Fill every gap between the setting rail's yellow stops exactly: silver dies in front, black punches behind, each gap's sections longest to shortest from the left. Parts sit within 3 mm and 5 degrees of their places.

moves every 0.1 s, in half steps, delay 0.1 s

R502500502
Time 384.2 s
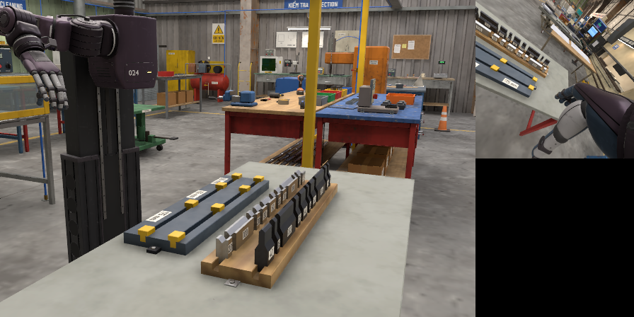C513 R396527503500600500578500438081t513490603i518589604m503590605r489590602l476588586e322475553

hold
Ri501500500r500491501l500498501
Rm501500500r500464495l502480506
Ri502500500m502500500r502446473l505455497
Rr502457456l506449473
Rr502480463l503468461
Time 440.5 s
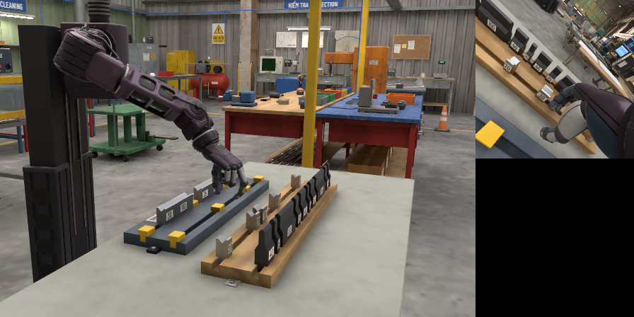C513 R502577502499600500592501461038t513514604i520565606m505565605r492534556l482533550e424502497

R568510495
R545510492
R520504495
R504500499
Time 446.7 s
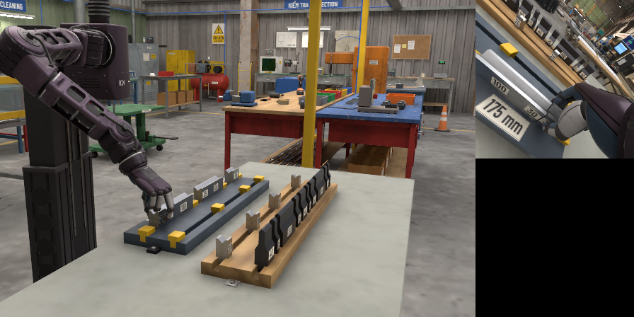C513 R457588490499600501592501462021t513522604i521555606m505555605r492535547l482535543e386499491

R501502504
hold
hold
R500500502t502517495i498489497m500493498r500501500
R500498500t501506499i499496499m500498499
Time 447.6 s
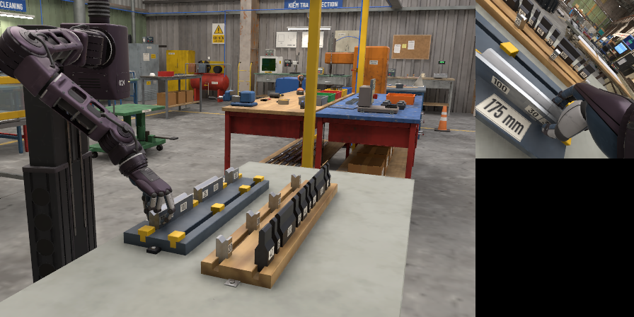C513 R457589490499600500592501462027t513518605i521558606m506558605r492535547l482535543e386499491

R500484502t499495500i500507500m500506500r500499503l500499503e494492499
R500470502i499504499r500499506l500498505e484488500
R500454502l500500503
R502444502l500500503
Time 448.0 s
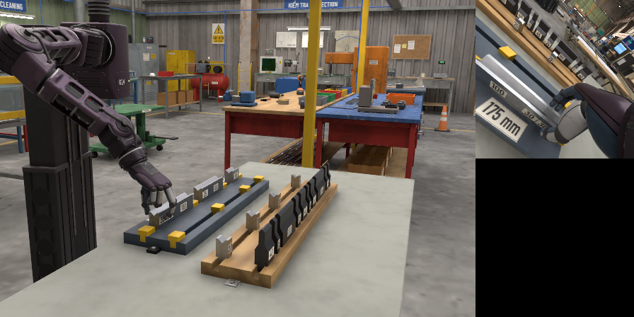C513 R457583490499600500592501462039t513513605i520565605m506564605r492534553l482533547e383497492

R511448492t500501500r500500502l501500503
R522460485500498500500
R528476480l500500501
R526488480r500500501
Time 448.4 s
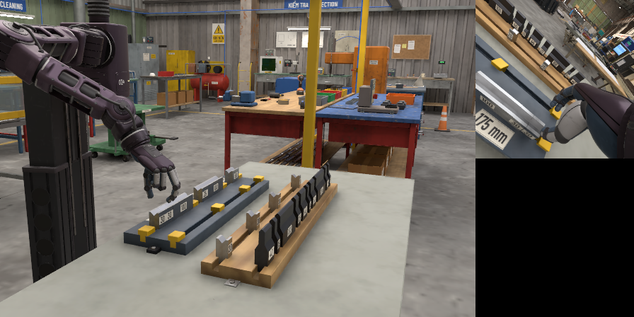C513 R461574487499600500593501462038t513514605i520565605m506564605r492534555l482533550e381496492

R515496490
hold
hold
hold
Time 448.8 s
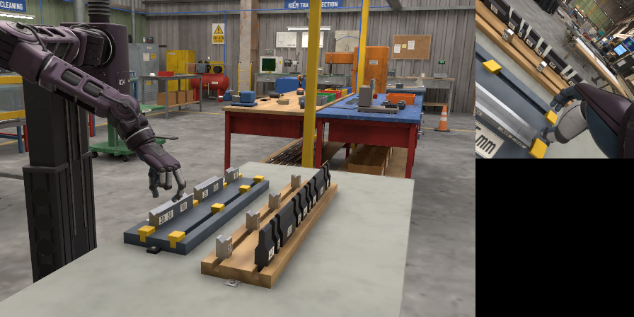C513 R462573485499600500593501462038t513514605i520565605m506564605r492534555l482533550e382496492

R500498502t500497500i500503501m499497499
Rt500490501i498511502m498484489
Rt500482500i496519500m499477476
Rt500479499i495519498m500477465
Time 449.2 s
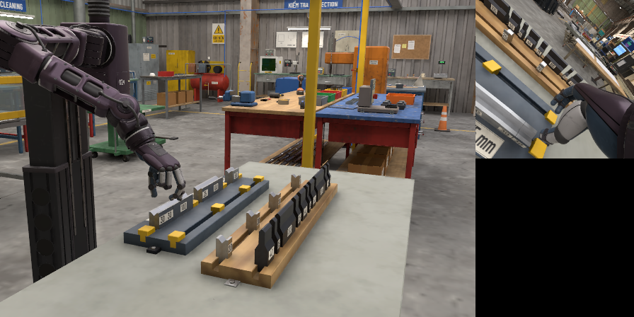C513 R462573485499600500593501462045t513505605i518576607m503549594r492534555l482533550e382496492

Rt500484498i495513497m502488470
hold
Rm500499493
Rm500500497
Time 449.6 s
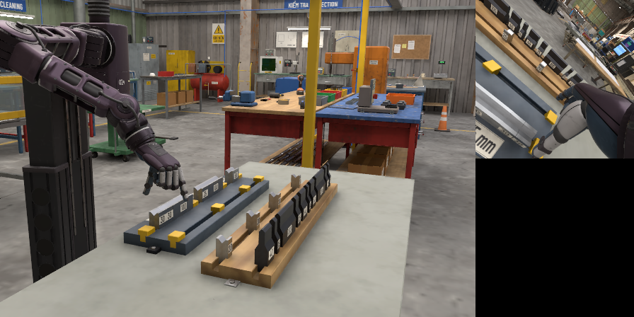C513 R462573485499600500593501462061t513489603i513589604m505536563r492534555l482533550e382496492

R502500502t500505501i500495501
R511500492t500516501i500488501
R525498478t500516501i500488501
R543498462t500512500i500490499
R557500448t500512500i500490500
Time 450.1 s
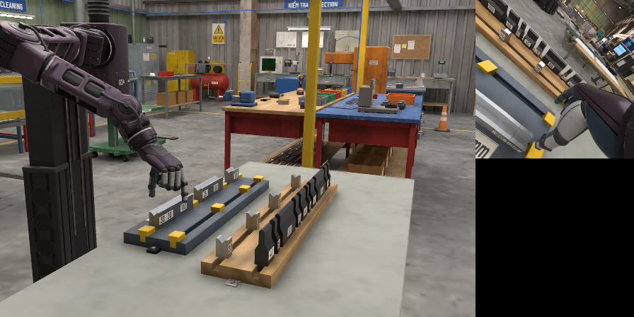C513 R466573482499600500593501462040t513504605i513576606m505537562r492534555l482533550e387497491

R566498438t500507500i500490500
R568498436498502498500t500506500i500494500
R570500434i500496500
R568504436t500504500i500495500
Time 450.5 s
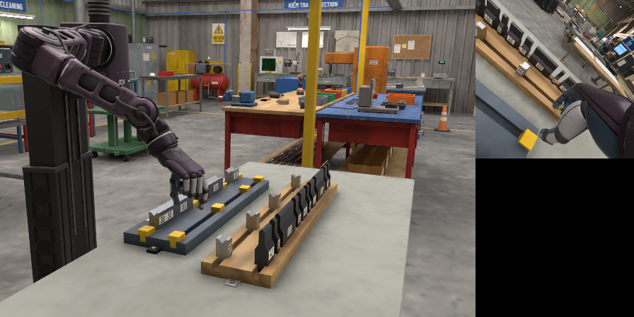C513 R480573468499600501592501462026t513513605i513566605m505537562r492534555l482533550e402500491

R566510436t500501500i500499500
R559516443t500507499i500492499m500500499r500500499
R541522460t500499500i500501500m500500501r499500500
R524524481m500500501
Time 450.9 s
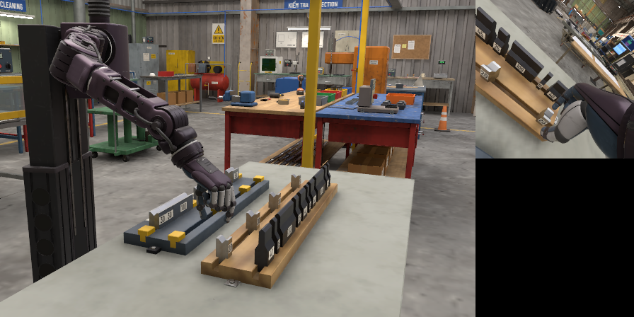C513 R493576455499600501592501462019t513517604i513561605m505537562r492534555l482533550e421508496

R507516493m500500501
hold
R498498502
hold
